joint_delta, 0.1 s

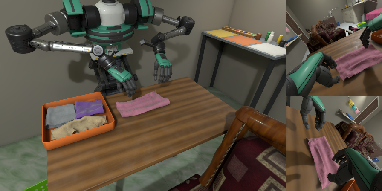R joints 90 58 -93 124 54 -48 38, 479 -82 85, 7 4 -100, 77 63 8, 45, tips 14 17 124, 21 76 125, 4 77 125, -13 77 122, -28 79 110. L joints 67 65 -75 137 28 -64 85, 457 108 91, 13 -26 -96, -99 0 -14, 30, tips 14 -24 124, 21 -69 125, 4 -70 126, -13 -70 122, -27 -71 109. Torso joints 198. Base. Camera 1140 -333 541, -73 38 -56, 46 89 1

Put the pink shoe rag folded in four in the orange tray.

R537472474447620542350502t500499500i500500500m500500500r500501500l500502500 L501501501501502500500499t500500500i500500500m500501500r500500500l500500500 B500500500
